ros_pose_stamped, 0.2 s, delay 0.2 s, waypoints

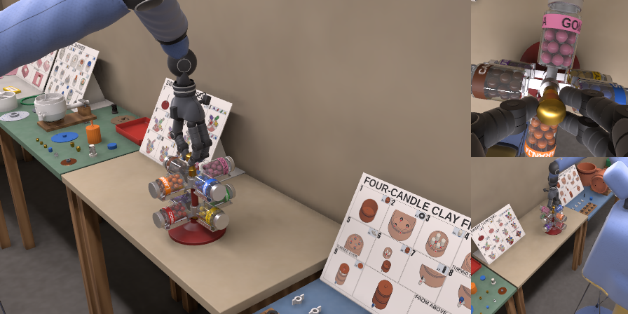R 715 -268 238, 0 -1 -100, 13 -99 1, 20, tips 0 -23 176, 15 20 177, -15 20 178. Base. Camera -6 -1582 899, 50 76 -41, 82 -57 -5
pose: {position: {x: 0.7152, y: -0.2678, z: 0.2378}, orientation: {x: 0.998, y: 0.064, z: 0.001, w: 0.005}}
gripper: {position: 0.0203}
thumb: {thumb_x: 0.0000, thumb_y: -0.0227, thumb_z: 0.1760}
index: {index_x: 0.0152, index_y: 0.0197, index_z: 0.1774}
middle: {middle_x: -0.0152, middle_y: 0.0205, middle_z: 0.1780}
base: {forward: 0.0000, left: 0.0000, turn_left: 0.000}

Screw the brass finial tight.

pose: {position: {x: 0.7165, y: -0.2676, z: 0.2373}, orientation: {x: 0.943, y: -0.332, z: 0.002, w: 0.004}}
gripper: {position: 0.0060}
thumb: {thumb_x: 0.0000, thumb_y: -0.0007, thumb_z: 0.1670}
index: {index_x: 0.0152, index_y: 0.0039, index_z: 0.1715}
middle: {middle_x: -0.0152, middle_y: 0.0018, middle_z: 0.1710}
